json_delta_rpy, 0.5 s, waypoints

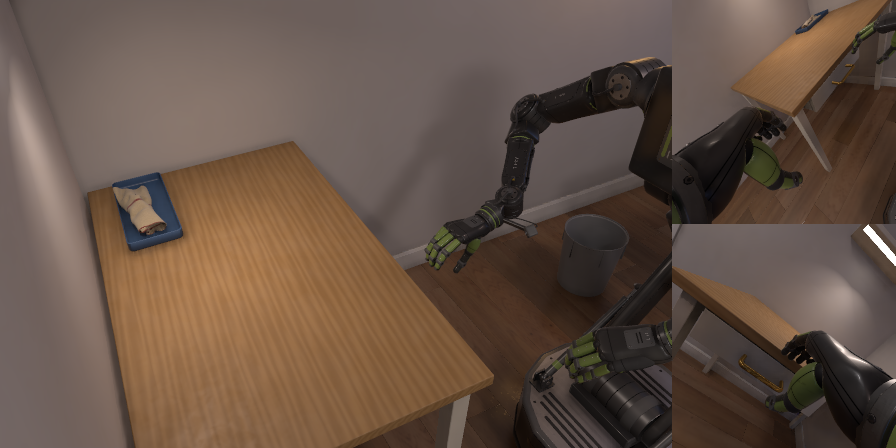R 460 -258 782, 57 6 -82, 81 10 58, 70, tips 15 4 125, 21 89 125, 4 89 126, -13 89 121, -27 90 109. L 430 151 861, 3 -25 -97, -85 50 -15, 70, tips 15 -4 124, 21 -89 125, 4 -89 125, -12 -90 122, -27 -88 110. Base. Camera 1091 545 1672, -32 -73 -60, -91 42 -4

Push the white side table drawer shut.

{"right": {"position": {"x": -27.3, "y": -5.8, "z": 25.6}, "rotation": {"roll": 0.4, "pitch": 4.6, "yaw": 1.1}, "thumb": {"thumb_x": 0.1, "thumb_y": 0.3, "thumb_z": 0.0}, "index": {"index_x": -0.1, "index_y": -0.2, "index_z": -0.1}, "middle": {"middle_x": 0.0, "middle_y": 0.3, "middle_z": 0.0}, "ring": {"ring_x": 0.0, "ring_y": -0.1, "ring_z": 0.1}, "little": {"little_x": -0.3, "little_y": 1.4, "little_z": -0.1}}, "left": {"position": {"x": -17.8, "y": 1.2, "z": 5.6}, "rotation": {"roll": 0.2, "pitch": -1.9, "yaw": 1.9}, "thumb": {"thumb_x": 0.1, "thumb_y": 0.0, "thumb_z": 0.0}, "index": {"index_x": -0.1, "index_y": 0.4, "index_z": -0.3}, "middle": {"middle_x": 0.0, "middle_y": -0.3, "middle_z": 0.0}, "ring": {"ring_x": 0.0, "ring_y": -0.4, "ring_z": 0.0}, "little": {"little_x": -0.5, "little_y": -3.7, "little_z": -1.4}}, "base": {"forward": 0.0, "left": 0.2, "turn_left": 0.0}}
